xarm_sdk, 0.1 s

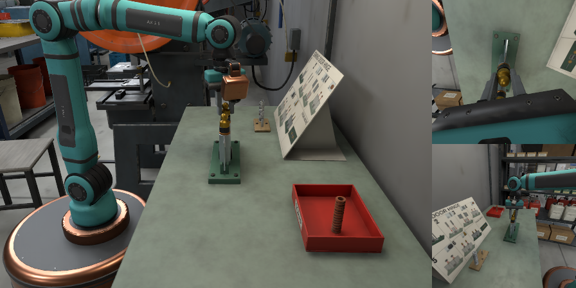R 595 -144 159, 0 0 -100, 95 32 0, 27. Camera 609 -1116 498, -4 91 -42, 100 4 -2
arm.set_servo_cartesian([595.0, -144.0, 158.7, 179.9, 0.1, 108.4])
arm.set_gripper_position(207)

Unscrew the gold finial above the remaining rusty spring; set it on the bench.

arm.set_servo_cartesian([594.6, -143.3, 158.4, 180.0, 0.3, 146.4])
arm.set_gripper_position(0)
